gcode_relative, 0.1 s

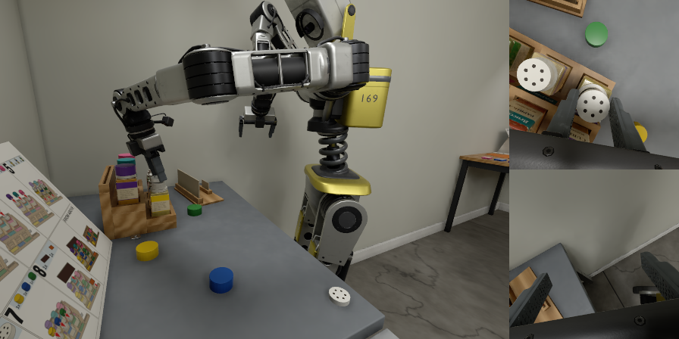R 254 -164 253, 12 -64 -76, -98 -19 0, 110. L 513 151 154, -20 -19 -96, -70 71 0, 38. Base. Camera 219 773 344, 3 -97 -25, -100 -5 4

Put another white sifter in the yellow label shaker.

T2 G91 G1 X-0.1 Y-0.2 Z-3.0 A0.0 B0.0 C0.0 S0.0
